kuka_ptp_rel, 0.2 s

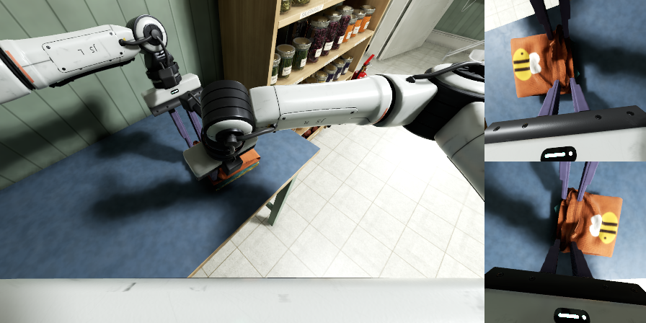R joints 85 11 -89 110 -112 85 64, 399 59 81, 27 15 -95, 58 -81 3, 24. L joints 90 30 -94 75 -71 87 -101, 497 131 82, -23 -21 -95, -59 81 -4, 24. Torso joints 323. Base. Head 0 54. Camera 143 0 482, 58 0 -81, 0 -100 0

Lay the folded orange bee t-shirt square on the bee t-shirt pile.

R: PTP_REL {A1 -0.54, A2 0.86, A3 0.60, A4 0.15, A5 0.40, A6 -0.98, A7 -0.37}
L: PTP_REL {A1 0.22, A2 -1.14, A3 -0.49, A4 -1.19, A5 -0.01, A6 1.23, A7 0.34}
